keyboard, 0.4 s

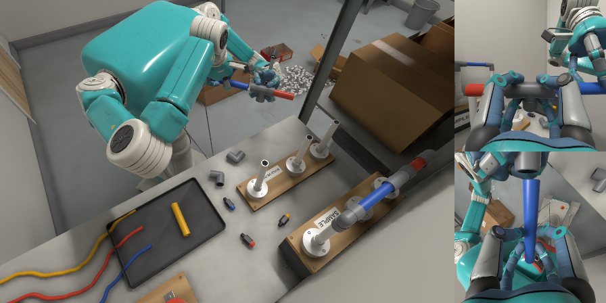R -1 492 595, 14 90 40, -87 31 -38, 23, tips 0 -18 121, 19 0 122, 0 19 121, -19 0 121. L 119 496 561, -30 -40 -86, -59 -64 50, 33, tips 0 22 122, 22 0 122, 0 -24 121, -25 0 121. Base. Camera 1580, 2 83 56, 100 -3 0

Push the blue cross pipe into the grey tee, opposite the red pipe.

R> d2 q1 l1 x15 thumb 0 -2 1 index 4 0 3 middle -1 3 2 ring -4 -1 4 L> x15 thumb 0 1 0
